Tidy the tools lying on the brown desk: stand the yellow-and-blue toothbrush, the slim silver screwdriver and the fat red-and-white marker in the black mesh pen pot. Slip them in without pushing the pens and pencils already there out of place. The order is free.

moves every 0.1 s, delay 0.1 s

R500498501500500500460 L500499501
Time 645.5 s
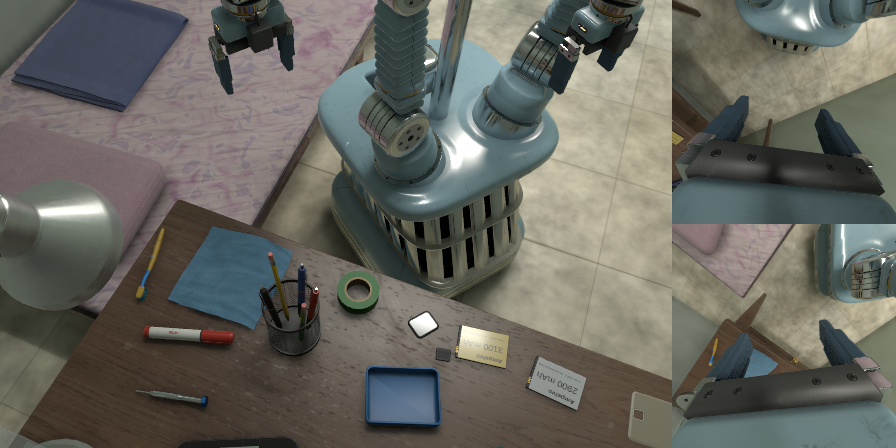C558 R470673427500600500587500549094e528653465 L601677431500600500587500549094e625655498

R500501497498500500460
R499506489496500501460
R497513477492499501462
R495518464489498501500 L501498501
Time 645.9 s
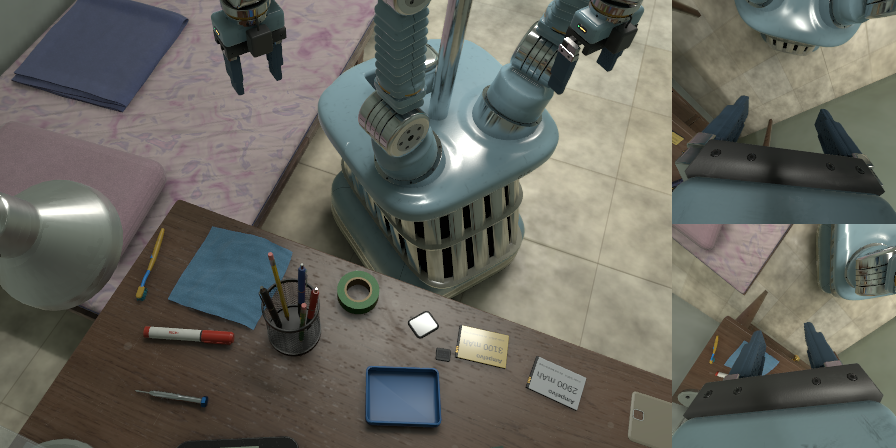C558 R470674425499600497587502549048e528653465 L601677431500600500587500549094e625655498

R494521453487498499500
R494520446486498498500
R493519442485497497500
R493516441485497496500e481502484
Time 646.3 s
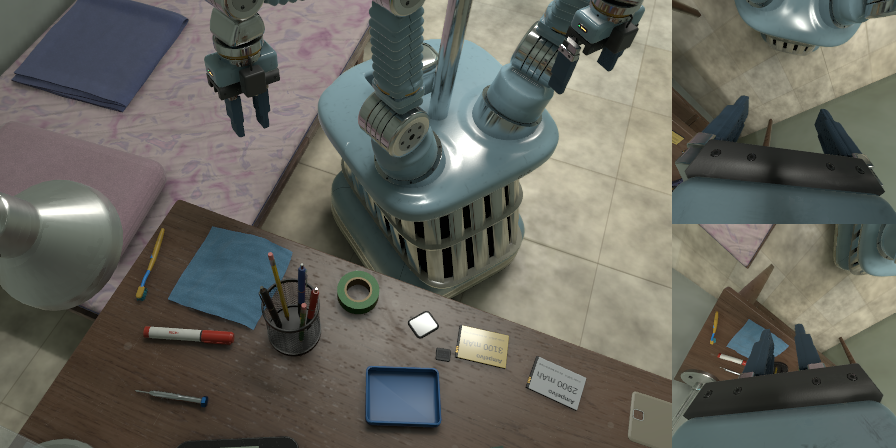C558 R467683406501598481586509551031e526654465 L601677431500600500587500549094e625655497

R493514440486497494500
R493511440487497494500
R493510440487497493500
R493509439487497493500
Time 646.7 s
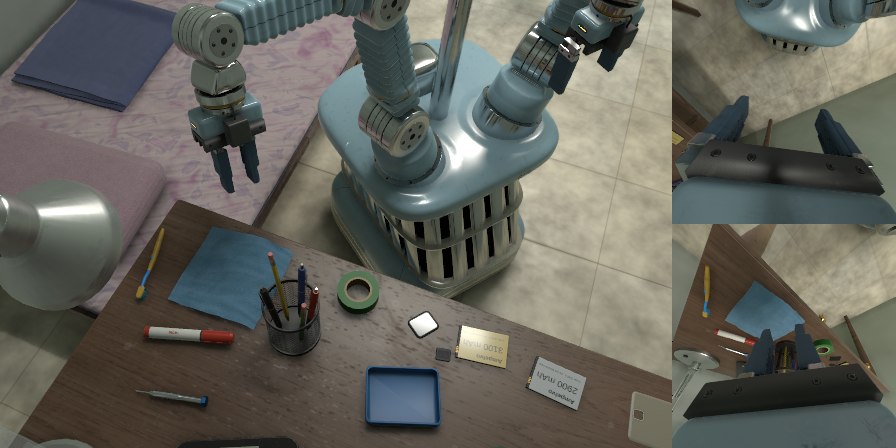C558 R464689383510593465584511552031e517655458 L601677431500600500587500549094e625655498

R493509440487497493500
R493509439487497493500
R493509440487498492500
R493509439488498492500
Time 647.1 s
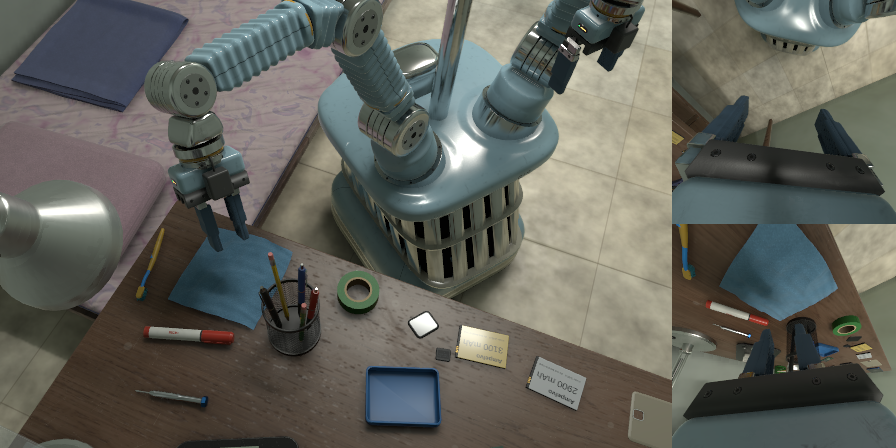C558 R461693357522583449583511554031e502661444 L601677431500600500587500549094e625655498

R493509441488497493500
R493509440488497493500
R492511442488498493500
R492513442489498493500
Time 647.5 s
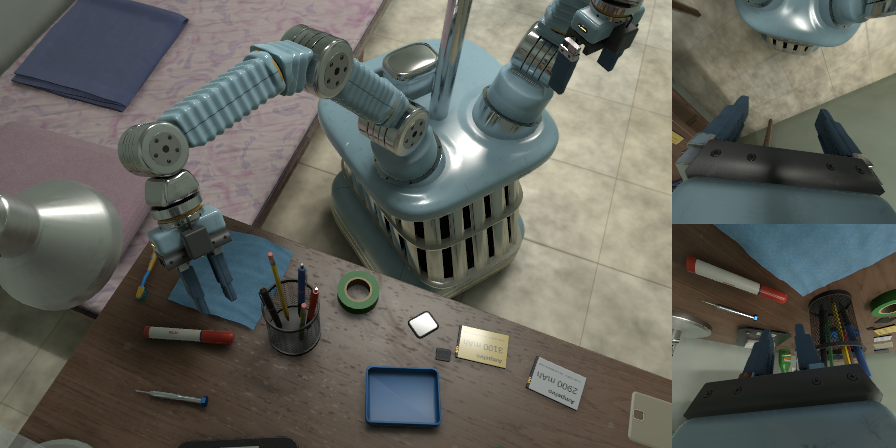C558 R458698334531573439583511555031e490672429 L601677431500600500587500549094e625655498

R493517447490498494500
R493519452492498496500
R495518464495499497500
R497515476
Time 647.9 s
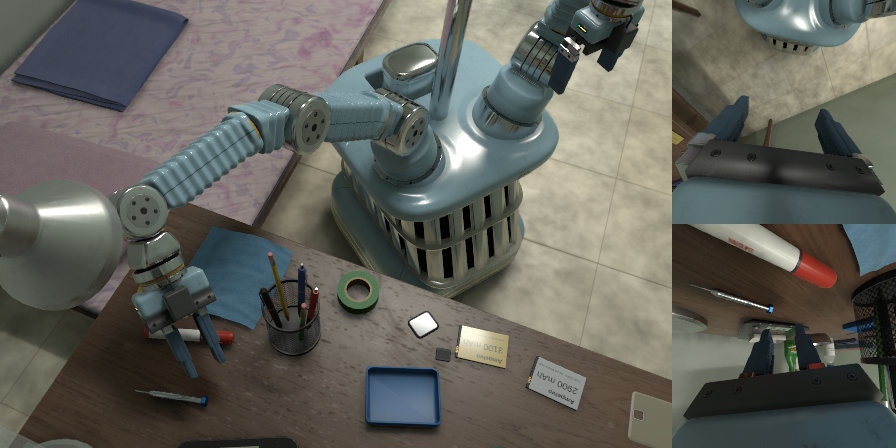C558 R456704317537565434582511556031e484685418 L601677431500600500587500549094e625655498

R498509488
R499503496
hold
hold
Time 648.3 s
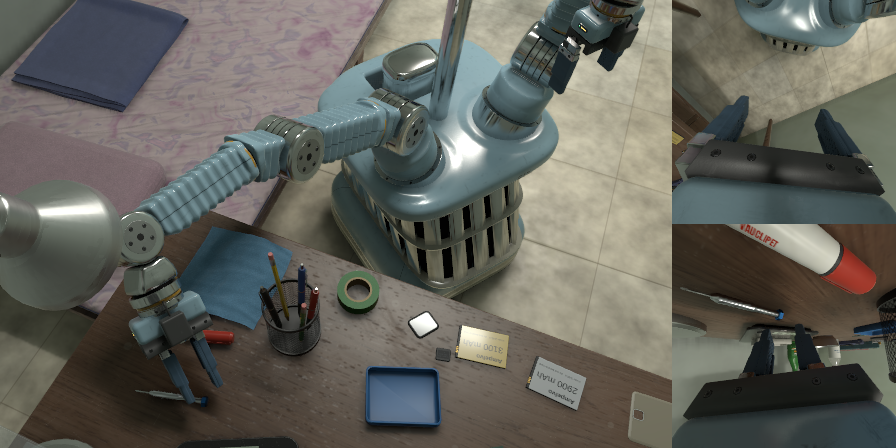C558 R455708312538564433582511556031e481695410 L601677431500600500587500549094e625655498

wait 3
R501496502
R501496503
R501496503
hold
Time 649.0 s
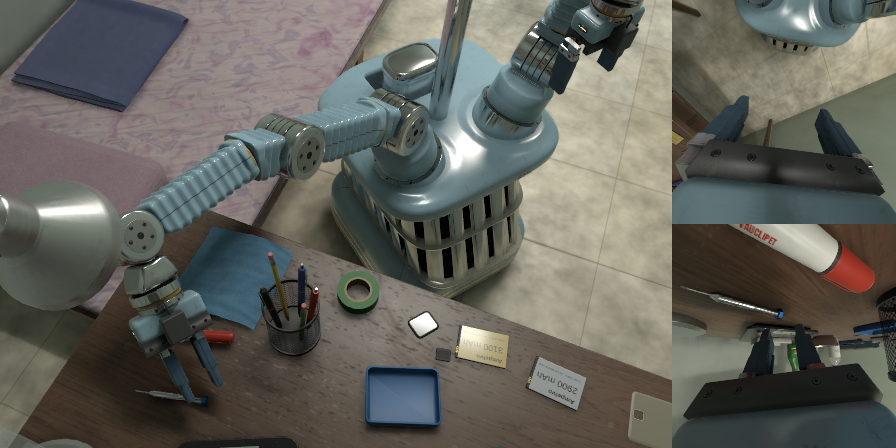C558 R455708312537564433582511556031e481695411 L601677431500600500587500549094e625655498

hold
R501505496499500500500
R502511491
R503515489
R502512491
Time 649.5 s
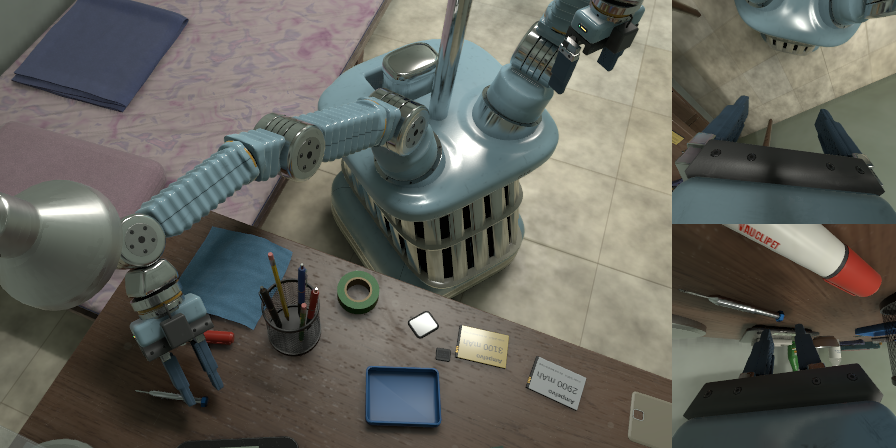C558 R455710310538563432582511556031e481695410 L601677431500600500587500549094e625655498

R502507495
hold
R501498501
hold
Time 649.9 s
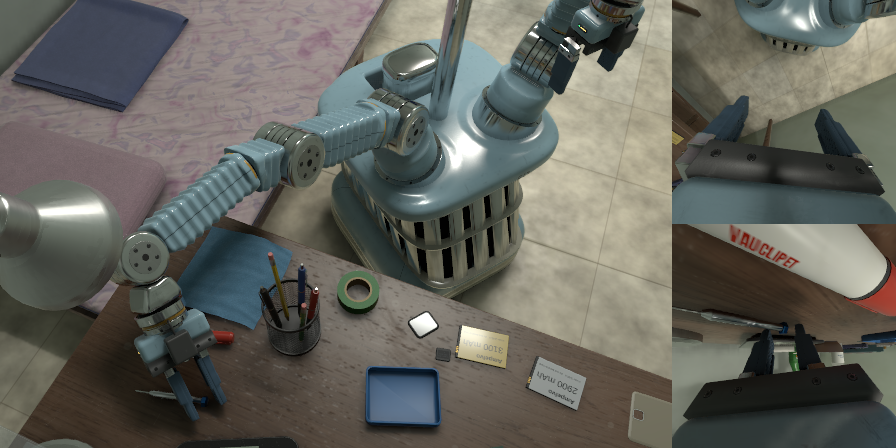C558 R456714308538563432582511556031e481697409 L601677431500600500587500549094e625655498

hold
R500499502500500500497
R500499503500500500496
hold
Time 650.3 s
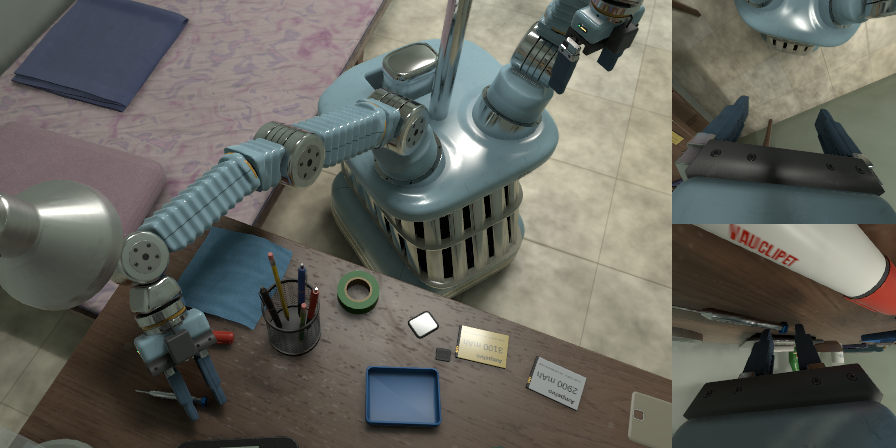C558 R456714308538563432582511556027e481697409 L601677431500600500587500549094e625655498

R501498502500500500497
hold
R501498501500500500497
hold
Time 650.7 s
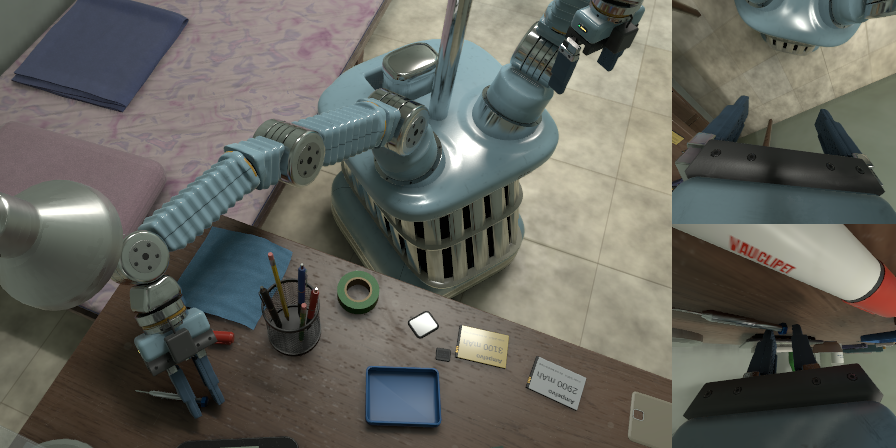C558 R456714308538564433582511556021e481696409 L601677431500600500587500549094e625655498

R500498502500500500497
hold
R500498502500500500497
R501498501
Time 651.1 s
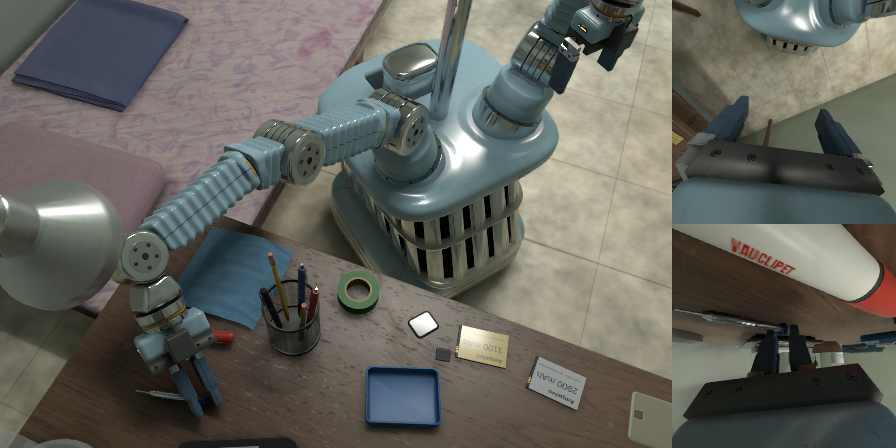C558 R456714308538564433582511556018e481696409 L601677431500600500587500549094e625655498

R501498501500500500497
hold
R500498501499500500497
hold
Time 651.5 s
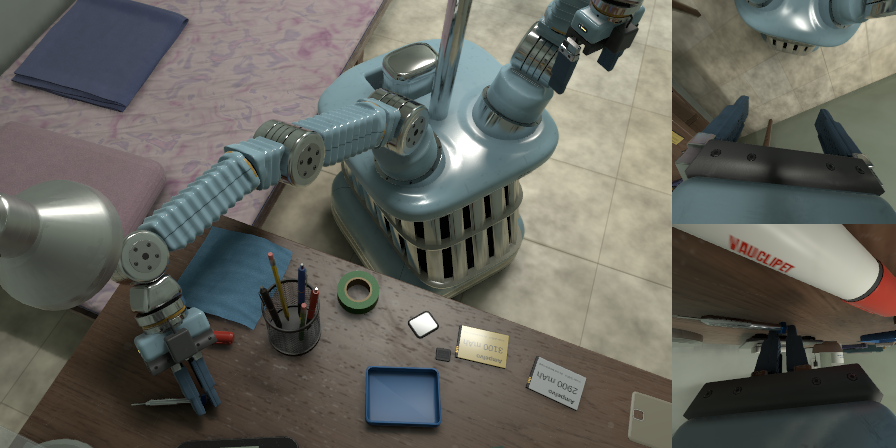C558 R456714308538564433582511556010e481696409 L601677431500600500587500549094e625655498

R500498501500500500497
hold
R501498502
R504493504
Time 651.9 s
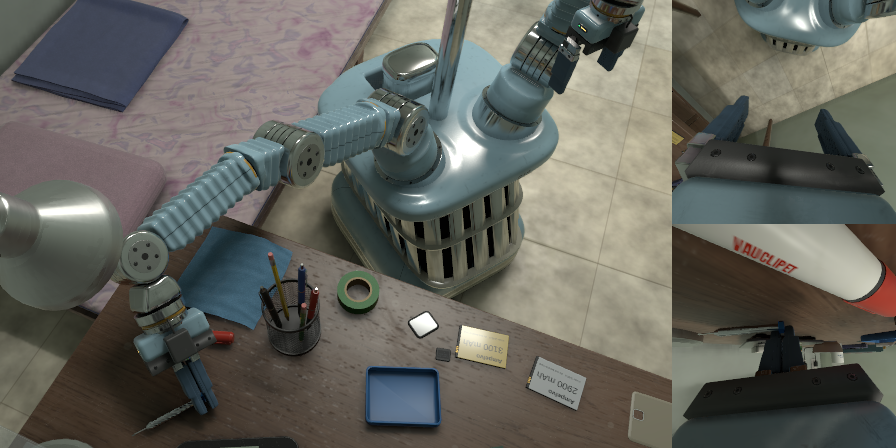C558 R456714308538564433582511556006e481697409 L601677431500600500587500549094e625655498

R506488505
R505488504499500500496
hold
hold
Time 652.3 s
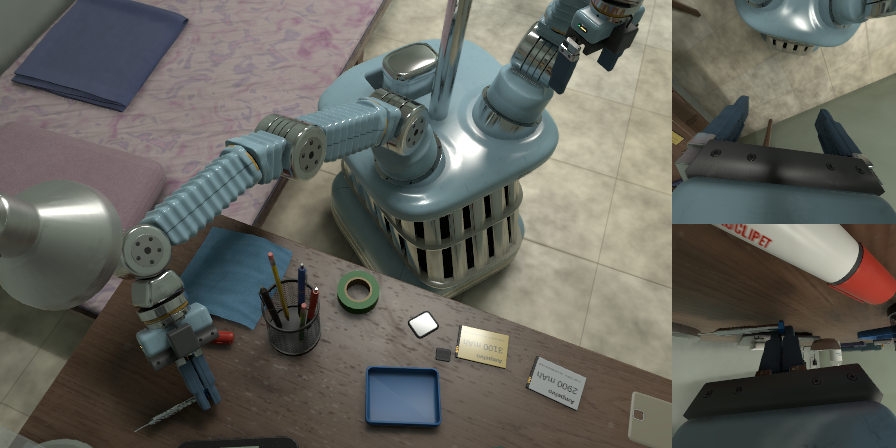C558 R457712309538563432582511556005e482694410 L601677431500600500587500549094e625655498

R501498501500500500508
hold
hold
hold
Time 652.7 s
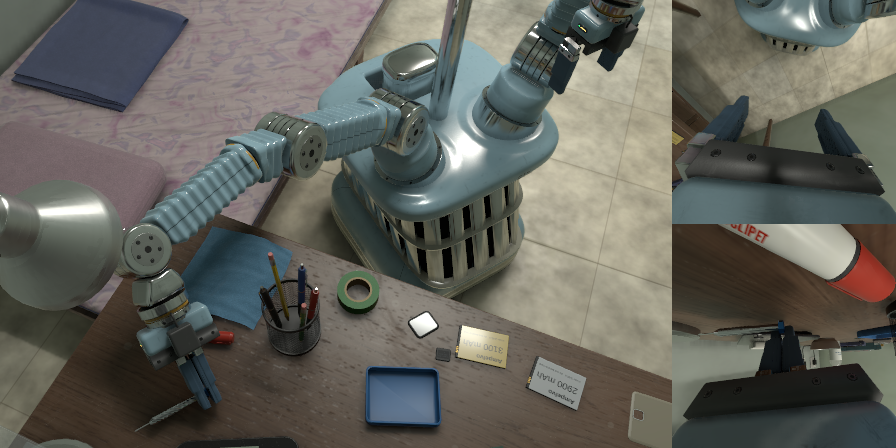C558 R457712309538563432582511556006e482694411 L601677431500600500587500549094e625655498

R500498501500500501508
hold
hold
hold
R501494509500502499500
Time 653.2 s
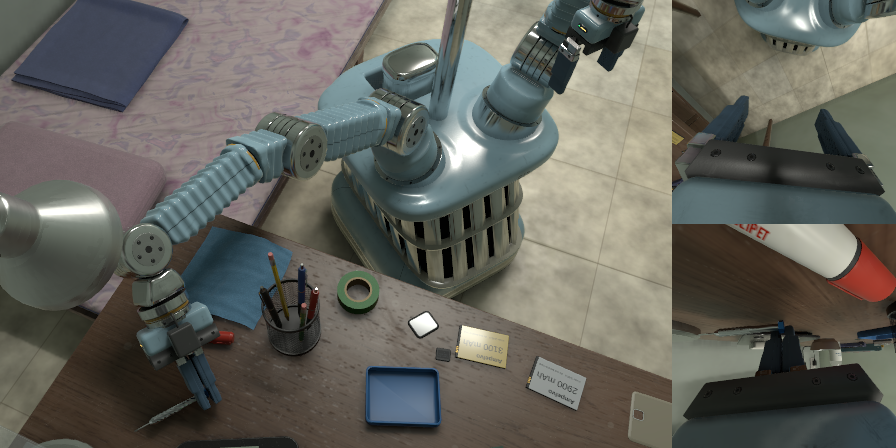C558 R457712309537564432582512556006e482694410 L601677431500600500587500549094e625655498

R501489518500504499500
R502482531500508499500
R502480539500510499500
R503481545501512498500
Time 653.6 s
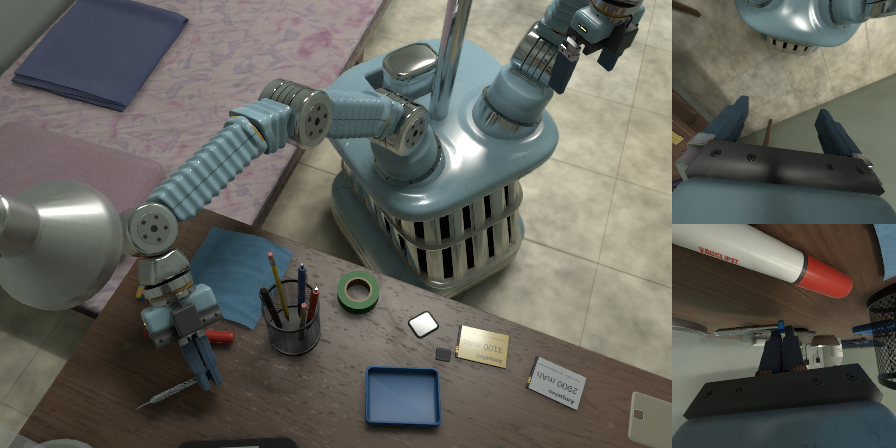C558 R458708316533563430586511550006e485683419 L601677431500600500587500549094e625655498

R503484548501513498500
R503488549501513497500
R503492550501512498500
R502497551502512498500
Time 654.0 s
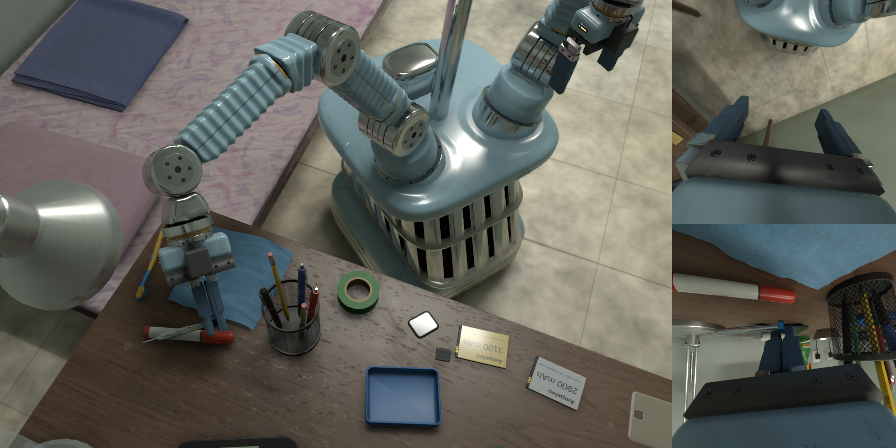C558 R459702337521562425594507532006e499663441 L601677431500600500587500549094e625655498

R503501550502512498500
R502507549502512497500
R502512547501511497500e532488525
R502518539501509498500
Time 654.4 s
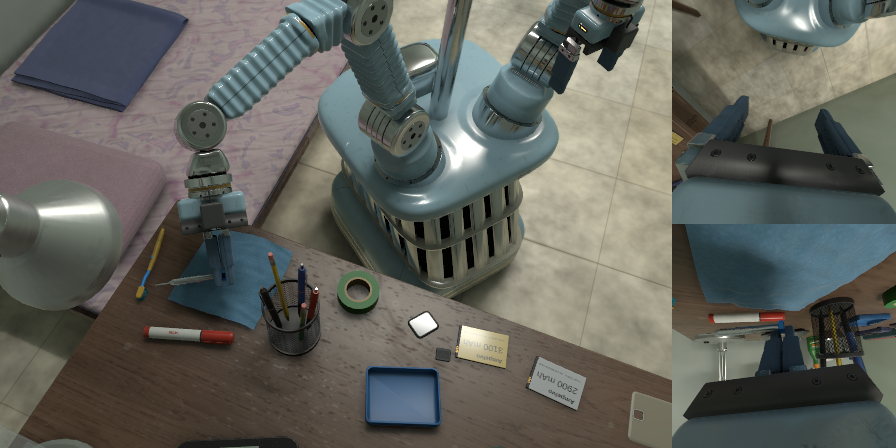C558 R459705355511563423598504517006e512656454 L601677431500600500587500549094e625655497

R502522529501506499500
R501520516501503499500
R500515507
hold
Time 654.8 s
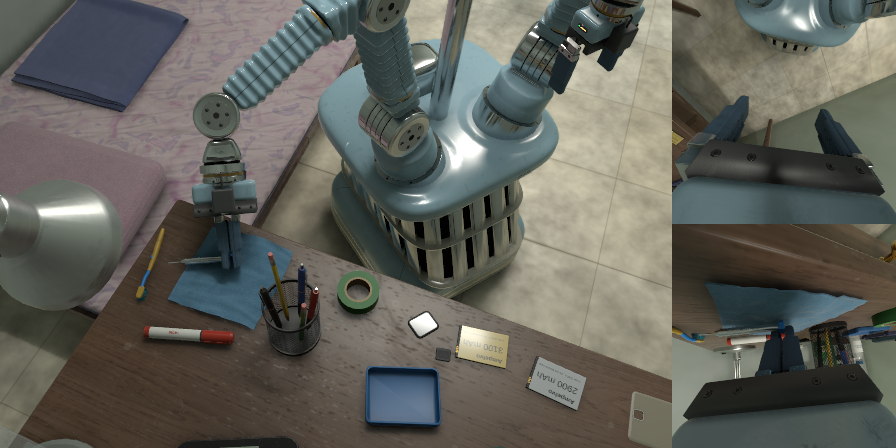C558 R460713363507563423599502511006e516655457 L601677431500600500587500549094e625655497

R500501501
hold
hold
R500498501500500501510
hold
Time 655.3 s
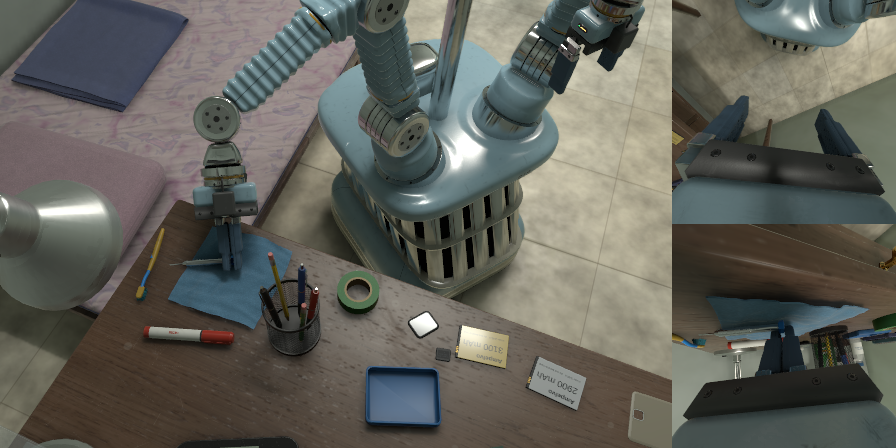C558 R460714363507564423599502511007e516655457 L601677431500600500587500549094e625655498

hold
hold
R501494501
R501486501
R501475501501499501500
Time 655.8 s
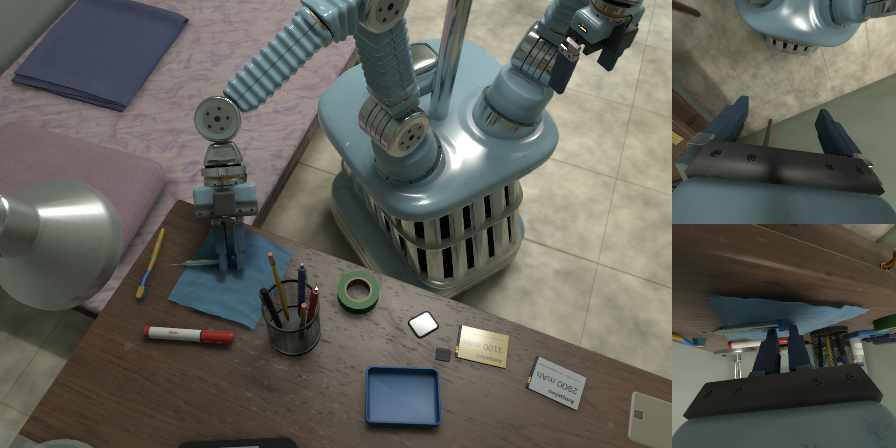C558 R460713363507564423599503511016e516655457 L601677431500600500587500549094e625655498

R501464502503498504500
R503462502507495508500
R504468503510493511500
R504479503512491513500
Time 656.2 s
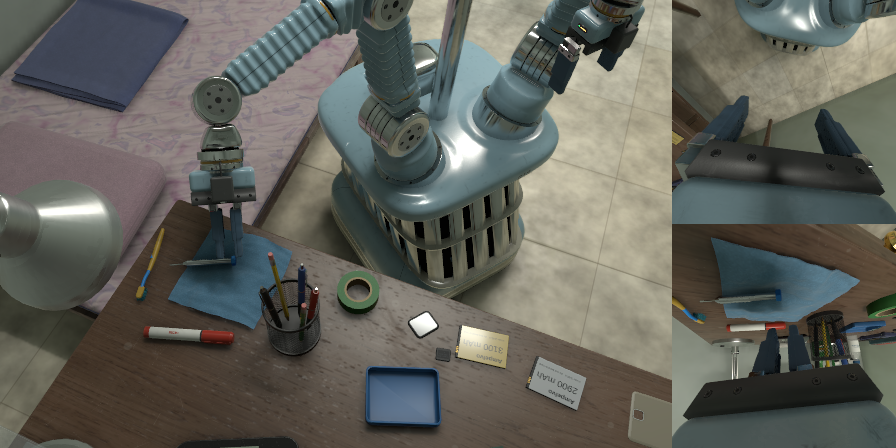C558 R461700363505569428598509516016e518655458 L601677431500600500587500549094e625655498

R504487503512490514500
R505492503512490515500
R505495503513491515500e503500493
R504496504513491515500
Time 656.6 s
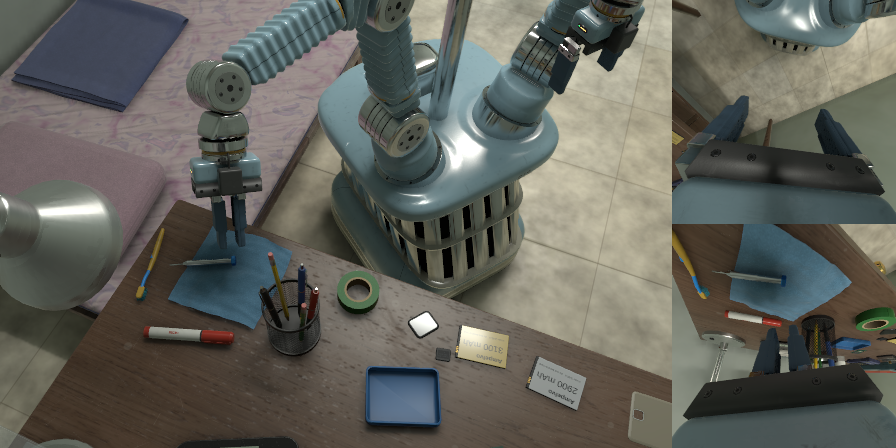C558 R462696364499580440592523531016e519655456 L601677431500600500587500549094e625655497

R503498504513491514500
R504499504513490514500
R504499503513490515500
R504499503512490515510
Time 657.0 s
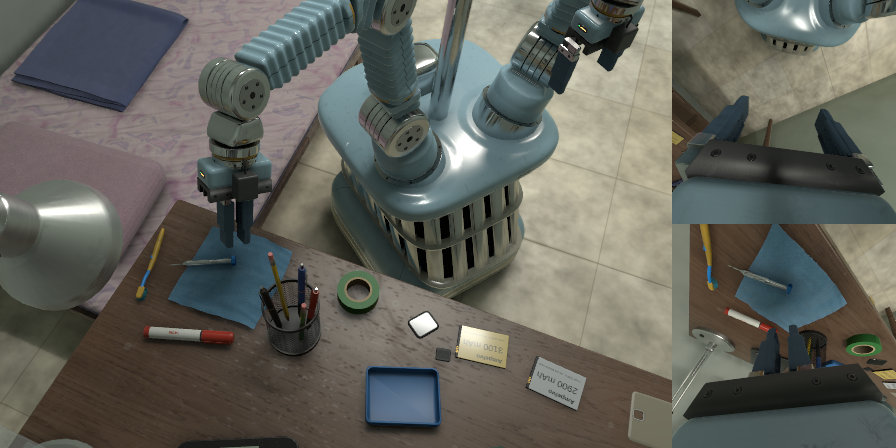C558 R463696365490589455582533547016e519655454 L601677431500600500587500549094e625655498

R503500503512491515500
R503500504513491514500
R503500504513491515500
R503500503513491515500
